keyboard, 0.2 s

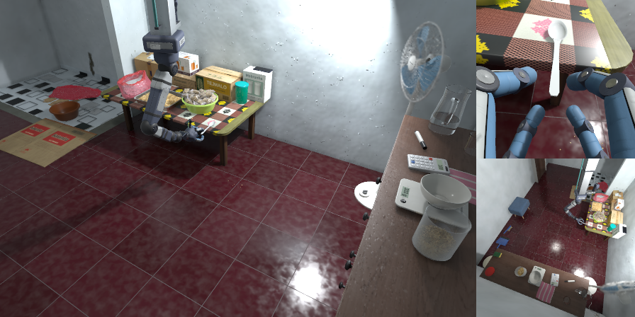R -249 1160 1898, 48 36 80, 57 56 -60, 51, tips 0 -38 147, 27 0 147, 0 29 147, -29 0 147. Base. Camera 1172, 1 59 81, 100 -2 0

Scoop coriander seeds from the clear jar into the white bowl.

> a3 f8 s5 i8 e2 x14 thumb 0 7 0 index -2 0 0
